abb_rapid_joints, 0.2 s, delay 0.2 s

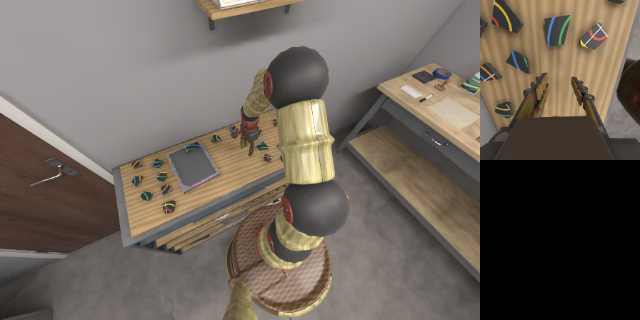R joints 14 8 38 100 1 33 72, 510 -119 73, 1 0 -100, -100 -5 -1, 51. Torso joints 274. Base. Camera 39 160 870, 46 -23 -86, -44 -90 0
MoveAbsJ [14.4,7.7,38.4,99.7,1.0,33.3,72.0], vmax, fine, tool0;
g_MoveTo 51.2;
Set_torso [274.1];
Set_base [0.0,0.0,0.0];

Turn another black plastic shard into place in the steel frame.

MoveAbsJ [28.9,5.4,39.3,102.6,0.6,32.0,58.5], vmax, fine, tool0;
Set_base [0.0,-0.1,0.0];
